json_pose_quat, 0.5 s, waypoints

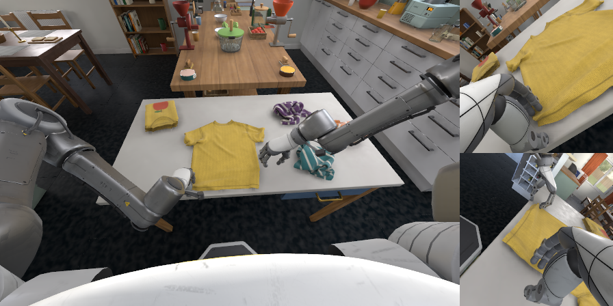R 475 -218 865, 0 -1 -100, 7 100 -1, 38, tips 14 24 134, 25 78 136, 7 78 135, -11 78 132. L 415 130 819, 0 0 -100, -100 1 0, 38, tips 14 -24 134, 25 -78 136, 6 -78 135, -11 -79 131. Base. Camera 139 -7 1411, 59 -5 -80, -9 -100 0
{"right": {"position": [0.475, -0.218, 0.865], "rotation": [0.001, -0.037, -0.999, 0.003], "gripper": 0.038, "thumb": [0.014, 0.024, 0.134], "index": [0.025, 0.078, 0.136], "middle": [0.007, 0.078, 0.135], "ring": [-0.011, 0.078, 0.132]}, "left": {"position": [0.415, 0.130, 0.819], "rotation": [0.000, 0.704, -0.710, -0.002], "gripper": 0.038, "thumb": [0.014, -0.024, 0.134], "index": [0.025, -0.078, 0.136], "middle": [0.006, -0.078, 0.135], "ring": [-0.011, -0.079, 0.131]}, "base": [0.000, 0.000, 0.000]}

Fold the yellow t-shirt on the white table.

{"right": {"position": [0.472, -0.217, 0.867], "rotation": [-0.001, -0.037, -0.999, 0.003], "index": [0.025, 0.078, 0.135]}, "left": {"position": [0.412, 0.130, 0.820], "rotation": [-0.001, 0.704, -0.711, -0.001], "thumb": [0.015, -0.023, 0.134], "middle": [0.006, -0.077, 0.135]}, "base": [-0.029, 0.000, 0.000]}
